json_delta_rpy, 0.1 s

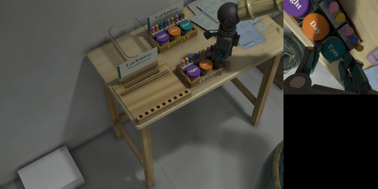R 719 -90 65, -1 0 -100, 72 -69 -1, 53. Camera -190 521 1324, 56 -16 -81, -35 -93 -6

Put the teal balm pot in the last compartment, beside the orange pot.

{"arm": {"position": {"x": -0.1, "y": 0.0, "z": -0.5}, "grip": 0.41}}
